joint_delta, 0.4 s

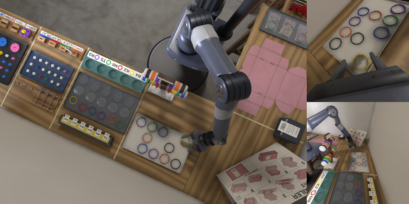R joints -37 66 72 124 -49 118, 587 228 53, 49 -42 -77, -64 -77 1, 72. Torso joints 541. Base. Camera 512 -11 1108, -6 -4 -100, -41 91 -1

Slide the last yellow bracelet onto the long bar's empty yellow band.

R500530488490506521500
